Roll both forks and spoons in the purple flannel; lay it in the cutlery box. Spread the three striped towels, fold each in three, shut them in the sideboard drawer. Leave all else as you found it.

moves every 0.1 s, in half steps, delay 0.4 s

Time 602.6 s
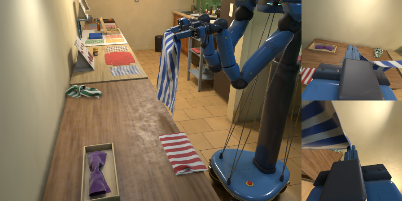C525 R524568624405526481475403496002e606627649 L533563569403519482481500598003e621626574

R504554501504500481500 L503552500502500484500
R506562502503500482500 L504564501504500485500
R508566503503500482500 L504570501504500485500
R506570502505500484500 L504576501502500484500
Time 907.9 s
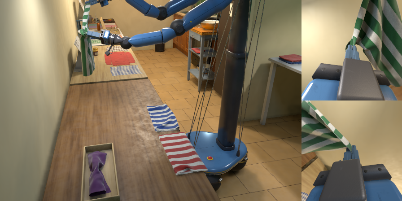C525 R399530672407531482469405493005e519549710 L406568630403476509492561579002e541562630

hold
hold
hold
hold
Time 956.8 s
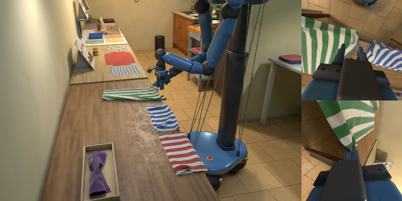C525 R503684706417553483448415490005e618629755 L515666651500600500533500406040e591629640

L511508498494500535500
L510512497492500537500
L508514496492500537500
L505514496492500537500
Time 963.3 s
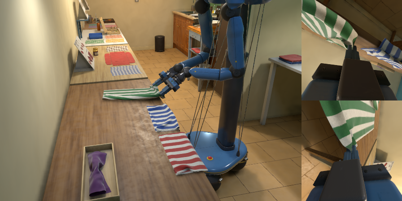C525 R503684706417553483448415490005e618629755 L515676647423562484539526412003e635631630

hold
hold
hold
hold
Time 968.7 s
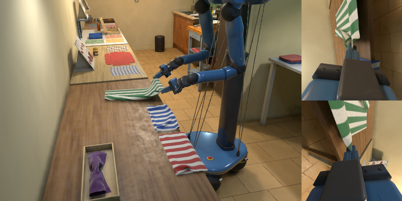C525 R504669708417553483448415490004e622628757 L516668640419550531547587482003e640629643

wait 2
R502508501 L500506503503496500500
R502516501499500502500 L501516506507494498500
R502526501499500504500 L503526510511490496500
R504536501499500504500 L503530512516484495500
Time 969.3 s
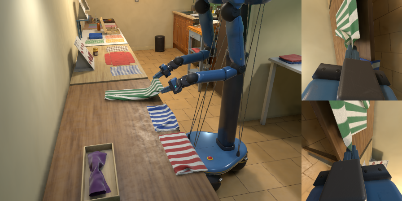C525 R504669708417553483448415490004e622628757 L516668640419550531547587482003e640629643

R504536501499500504500 L504530511519482494500
R504532501499500504500 L504526505521480496500
R504530501499500504500 L503524502522478497500
R504526501499500504500 L503520500521480498500
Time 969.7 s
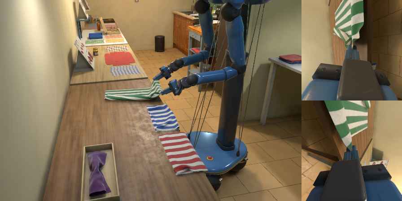C525 R504674708416551483450414490004e621628757 L516672642418550529549586491003e641629642

R504518501 L503514500516484499500
R503510500 L502508501511490498500
L500502500506494499500
R500500500 L500500500503498500500
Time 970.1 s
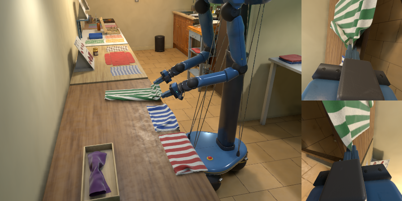C525 R505682708414547483454412491004e621628757 L517679643415548523551584516003e643629640

hold
hold
hold
hold
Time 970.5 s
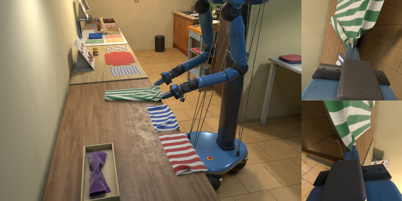C525 R505683708414547483454412491004e620628757 L517680643414547521551583523003e643629639

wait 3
L500498500500500500533
hold
L500500500
hold
hold
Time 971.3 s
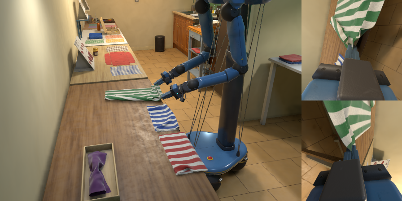C525 R505683708414547483454412491004e620628757 L517680643414547521551583523003e643629639

hold
hold
hold
hold
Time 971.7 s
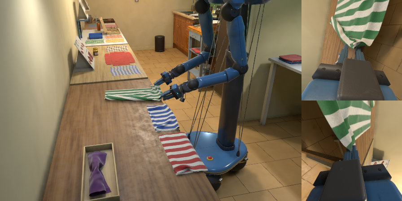C525 R505683708414547483454412491004e620628757 L517680643414547521551583523036e643629639

L501498498
hold
L501498498
L502498497
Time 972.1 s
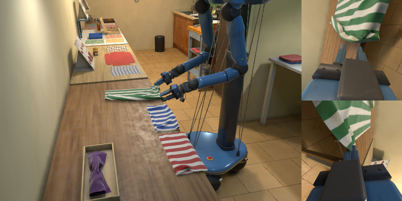C525 R505683708414547483454412491004e620628757 L517680643414547521551583523036e643629639

L505498496
L511496496
L522492491
L531488488
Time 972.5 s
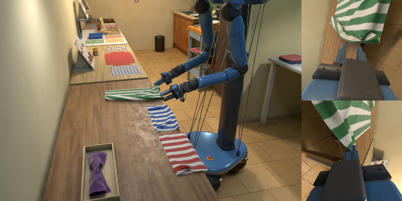C525 R505683708414547483454412491004e620628757 L517680643414547521551583523036e644629640

L533484492498498499500
L532484497495496496500
L526488499490492493500
L518490499487490490500
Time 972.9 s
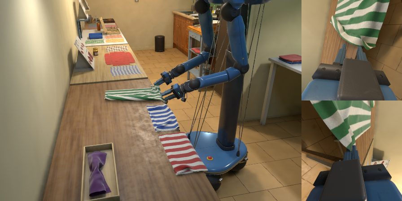C525 R505683708414547483454412491004e620628757 L520679641414547521551583523036e646628641

L513488500484488491500
L512486501483486490500
L513484502482486487500
L512482501482486487500
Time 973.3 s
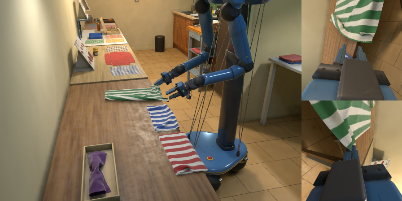C525 R505683708413547483454412491004e620628757 L527676640415551516553582521036e653625641

L509482502483484490500
L506482502484486491500
L503486502488490493500
L503492502494494495500
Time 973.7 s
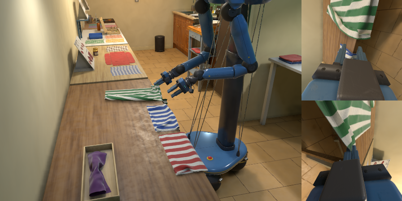C525 R505683708414547483454412491004e620628757 L530673641419559501559580516036e656624633

L502496501
hold
hold
hold
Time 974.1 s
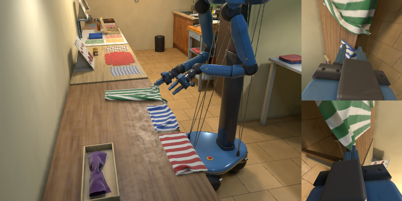C525 R505683708414547483454412491004e620628757 L532669641424564487562577513036e652625625

hold
hold
hold
hold
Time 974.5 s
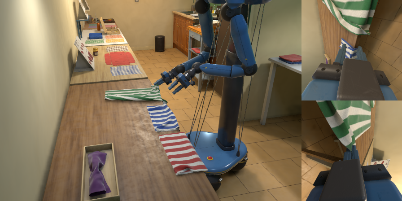C525 R505683708414547483454412491004e620628757 L532669641425564485563576513036e652625625

hold
hold
hold
hold
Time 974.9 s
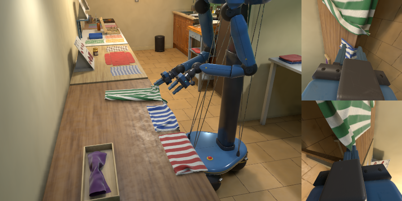C525 R505683708414547483454412491004e620628757 L532669641425564485563576513036e652625625

hold
hold
hold
hold
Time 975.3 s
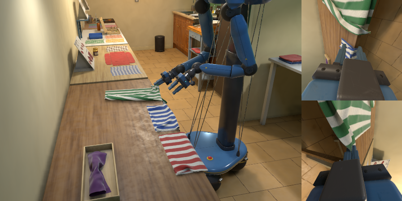C525 R505683708414547483454412491004e620628757 L532669641425564485563576513036e652625625

hold
hold
hold
hold
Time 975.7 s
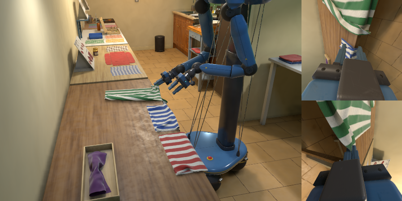C525 R505683708414547483454412491004e620628757 L532669641425564485563576513036e652625625

hold
hold
hold
hold
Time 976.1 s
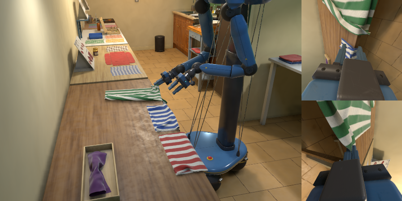C525 R505683708414547483454412491004e620628757 L532669641425564485563576513036e652625625

hold
hold
hold
hold
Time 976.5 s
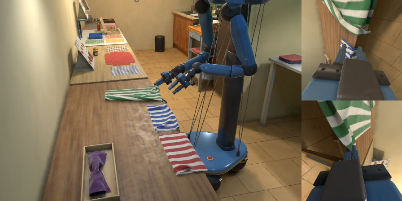C525 R505683708414547483454412491004e620628757 L532669641425564485563576513036e652625625

hold
hold
hold
hold
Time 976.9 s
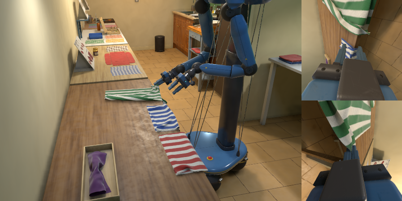C525 R505683708414547483454412491004e620628757 L532669641425564485563576513036e652625625

hold
hold
hold
hold
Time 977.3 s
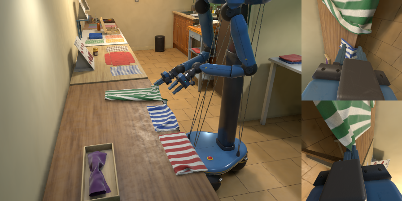C525 R505683708414547483454412491004e620628757 L532669641425564485563576513036e652625625

hold
hold
hold
hold
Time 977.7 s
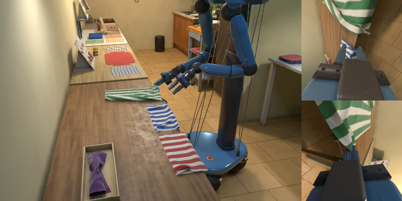C525 R505683708414547483454412491004e620628757 L532669641425564485563576513036e652625625

hold
hold
hold
hold
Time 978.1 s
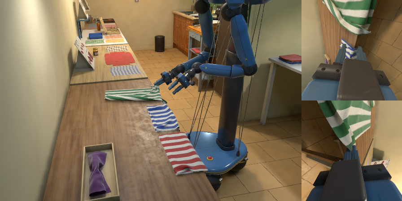C525 R505683708414547483454412491004e620628757 L532669641425564485563576513036e652625625

hold
hold
hold
hold
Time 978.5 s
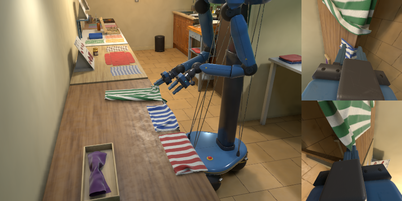C525 R505683708414547483454412491004e620628757 L532669641425564485563576513036e652625625

hold
hold
hold
hold
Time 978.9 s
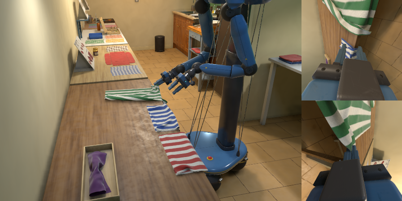C525 R505683708414547483454412491004e620628757 L532669641425564485563576513036e652625625

hold
hold
hold
hold
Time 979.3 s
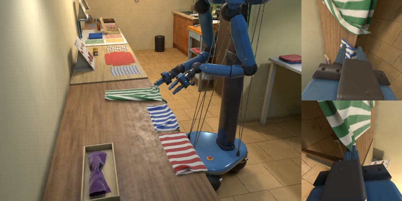C525 R505683708414547483454412491004e620628757 L532669641425564485563576513036e652625625

hold
hold
hold
hold
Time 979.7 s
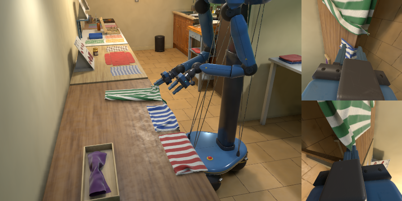C525 R505683708414547483454412491004e620628757 L532669641425564485563576513036e652625625

hold
hold
hold
hold
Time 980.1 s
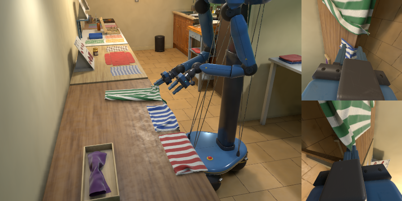C525 R505683708414547483454412491004e620628757 L532669641425564485563576513036e652625625

hold
hold
hold
hold
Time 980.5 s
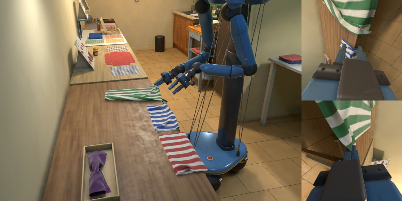C525 R505683708414547483454412491004e620628757 L532669641425564485563576513036e652625625

hold
hold
hold
hold
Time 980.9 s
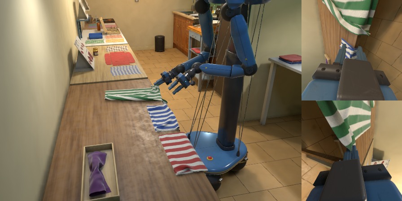C525 R505683708414547483454412491004e620628757 L532669641425564485563576513036e652625625

hold
hold
hold
hold
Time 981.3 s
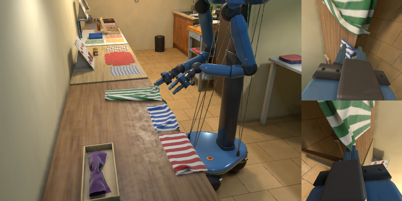C525 R505683708414547483454412491004e620628757 L532669641425564485563576513036e652625625

hold
hold
hold
hold
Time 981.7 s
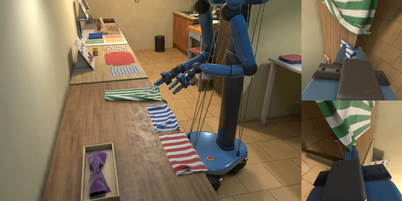C525 R505683708414547483454412491004e620628757 L532669641425564485563576513036e652625625

hold
hold
hold
hold
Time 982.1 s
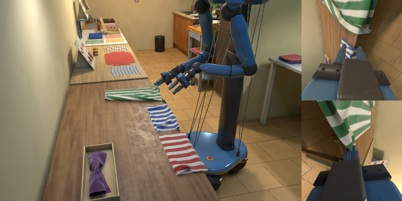C525 R505683708414547483454412491004e620628757 L532669641425564485563576513036e652625625

hold
hold
hold
hold
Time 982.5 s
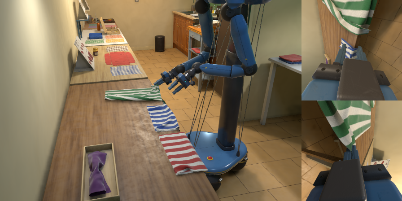C525 R505683708414547483454412491004e620628757 L532669641425564485563576513036e652625625

hold
hold
hold
hold
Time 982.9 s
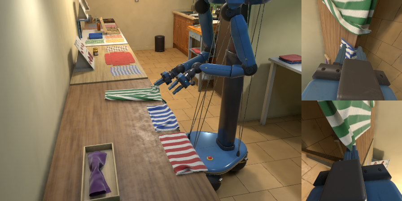C525 R505683708414547483454412491004e620628757 L532669641425564485563576513036e652625625

L497498500501498498514
L497496500504494498500
L493494502511488496500
L489490502518482493500
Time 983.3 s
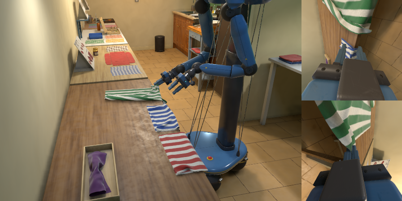C525 R505683708414547483454412491004e620628757 L532669641425564485563576513036e652625625

L486488502520478493500
L485488504523476492500
L482490504524474491500
L482490504523474490500
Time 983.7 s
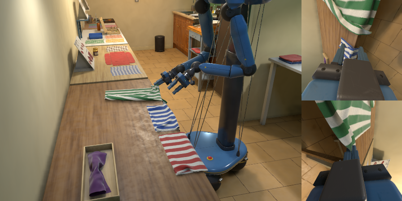C525 R505683708414547483454412491004e620628757 L531668642428567484564574522050e648626626

L482492504523474490500
L482494504524474491500
L482494504524474491500
L482496504523474490500
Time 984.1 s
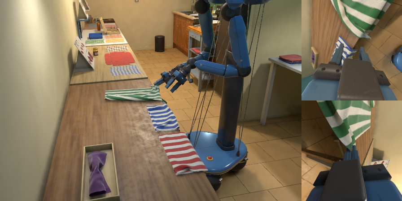C525 R505683708414547483454412491004e620628757 L528665642434574484562565543050e643629629

L482498504523476490500
L481498506524476491500
L480500503520472490500
L480502503516470489500
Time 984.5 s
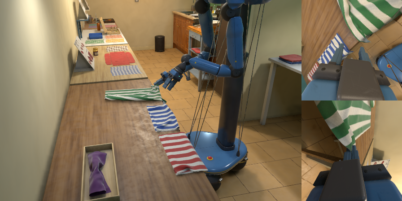C525 R505683708414547483454412491004e620628757 L524664643443581486556550566050e633631632

L480502503514468491500
L480504503514468491500
L480504503516468489500
L479504502516468489500
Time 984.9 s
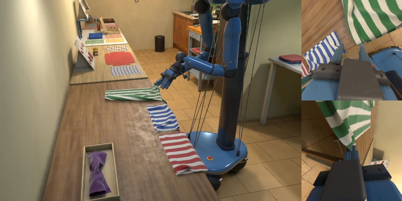C525 R505683708414547483454412491004e620628757 L519664644452587490544534583050e623632635

L479506502513470490500
L479508504513470490500
L478508506516468489500
L478508503514468491500
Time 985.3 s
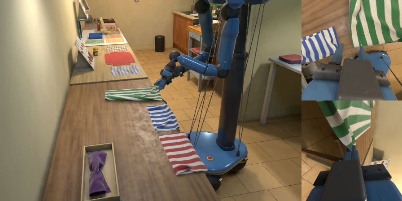C525 R505683708414547483454412491004e620628757 L515665645462592490523520595050e613633637

L479510502513472492500
L482508504510476493500
L489506502508484493500
L494504501505492496500
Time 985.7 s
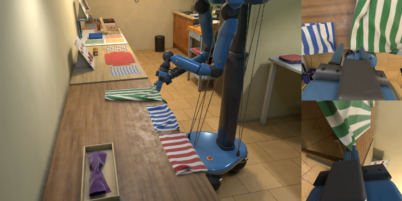C525 R505683708414547483454412491004e620628757 L510667646472596492500509600050e602631639

L497502500503496500500
hold
L500498500
hold
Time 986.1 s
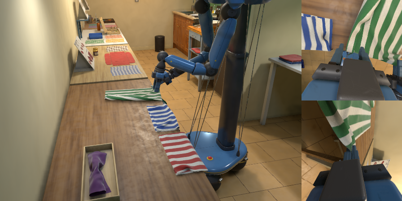C525 R505683708414547483454412491004e620628757 L506669646480598496482501598050e595630639

hold
hold
hold
hold
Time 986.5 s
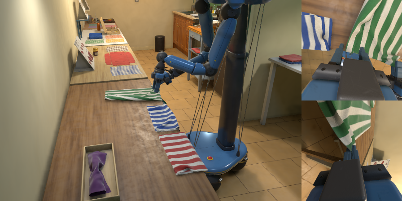C525 R505683708414547483454412491004e620628757 L506669646480598496481500598050e595630639

hold
hold
hold
hold
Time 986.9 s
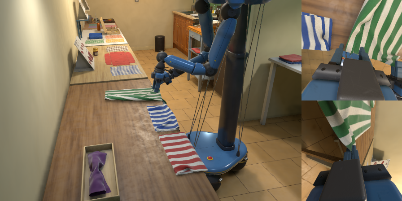C525 R505683708414547483454412491004e620628757 L506669646480598496481500598050e595630639

hold
hold
hold
hold
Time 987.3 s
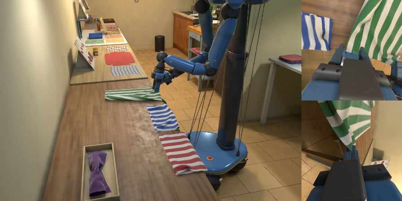C525 R505683708414547483454412491004e620628757 L506669646480598496481500598050e595630639

hold
hold
hold
hold
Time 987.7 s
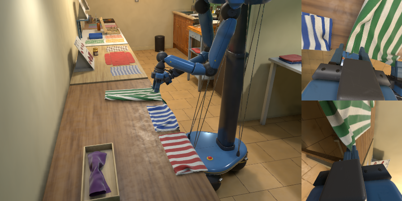C525 R505683708414547483454412491004e620628757 L506669646480598496481500598050e595630639

hold
hold
hold
hold
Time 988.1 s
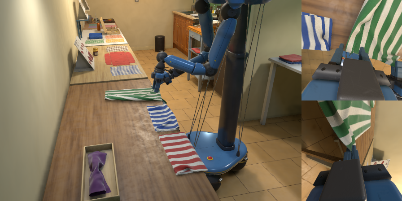C525 R505683708414547483454412491004e620628757 L506669646480598496481500598050e595630639

hold
hold
hold
hold
